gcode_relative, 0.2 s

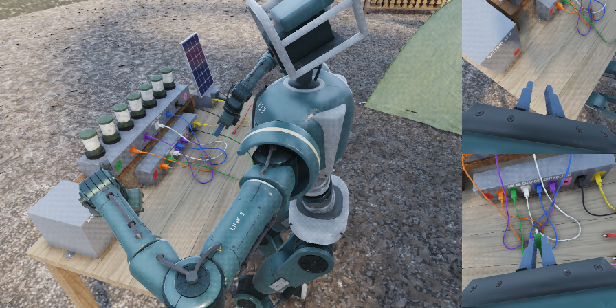R 369 -218 148, 50 6 -87, 10 -100 -1, 12. L 417 311 222, 21 -42 -88, -91 -42 -1, 25. Base. Camera -32 725 813, 27 -75 -61, -95 -31 -5

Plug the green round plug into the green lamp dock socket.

T1 G91 G1 X0.4 Y0.1 Z-0.2 A0.0 B0.0 C0.0 S0.0
M100 (base) -1.1 11.4 0.1
